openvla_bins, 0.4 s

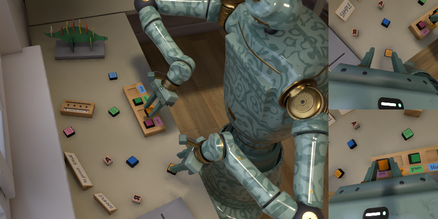R -54 1 1378, -56 70 44, -43 -70 56, 34. L 43 172 1205, -58 32 75, 42 -67 61, 49. Base. Camera 1147, 6 -64 -76

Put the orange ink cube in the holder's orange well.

113 116 154 128 131 133 73 128 128 128 128 128 128 113 128 128 128
